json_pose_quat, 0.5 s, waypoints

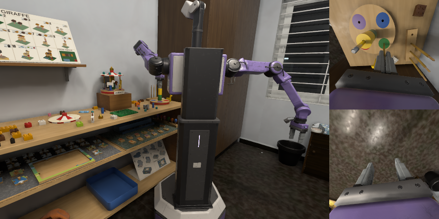R -15 -729 652, 0 0 -100, 100 7 0, 60. L 578 203 926, 0 0 -100, 86 51 0, 7. Base. Camera -1057 263 1120, 97 -7 -24, -6 -100 3
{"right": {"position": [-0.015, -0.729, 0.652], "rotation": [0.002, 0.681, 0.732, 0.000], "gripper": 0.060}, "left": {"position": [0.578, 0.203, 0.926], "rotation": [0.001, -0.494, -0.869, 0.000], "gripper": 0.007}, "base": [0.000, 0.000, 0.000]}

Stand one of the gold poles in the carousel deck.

{"left": {"position": [0.579, 0.203, 0.917], "rotation": [0.000, -0.487, -0.873, 0.002], "gripper": 0.000}}
